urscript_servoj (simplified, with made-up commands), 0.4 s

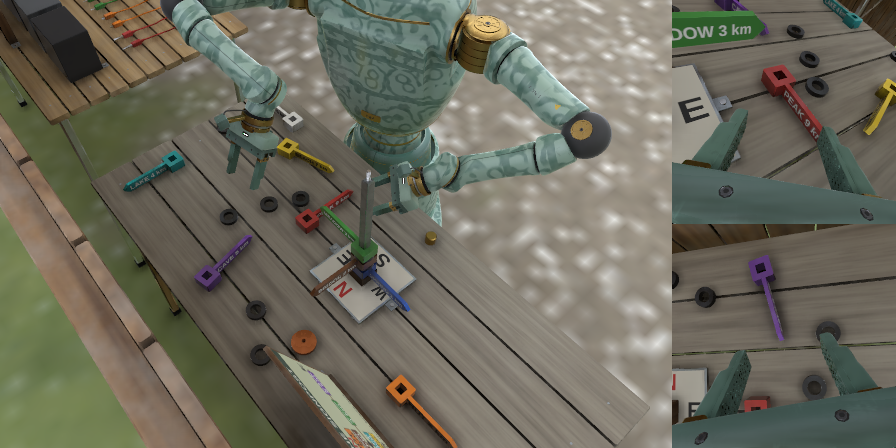R joints 120 29 -108 110 -138 90 72, 577 -108 900, 50 -5 -87, -20 -98 -5, 68. L joints 106 67 -133 133 -23 -13 -81, 426 133 802, 41 -76 -50, -86 -50 7, 68. Torso joints 204. Base. Camera 1187 500 1871, -50 -30 -81, -50 86 -1
right: servoj([2.0888, 0.4984, -1.8809, 1.9281, -2.4149, 1.5628, 1.2637])
right: rq_move(98)
left: servoj([1.8449, 1.1612, -2.3263, 2.3240, -0.4091, -0.2316, -1.4065])
left: rq_move(97)
set_torso([0.204])
set_base([0.000, 0.000, 0.0000])

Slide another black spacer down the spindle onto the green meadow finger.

right: servoj([2.0802, 0.5778, -1.9839, 1.8079, -2.4490, 1.7732, 1.4955])
left: servoj([1.6516, 0.8064, -2.1591, 2.4069, 0.0555, -0.9531, -1.3946])
set_base([0.000, 0.000, 0.0003])
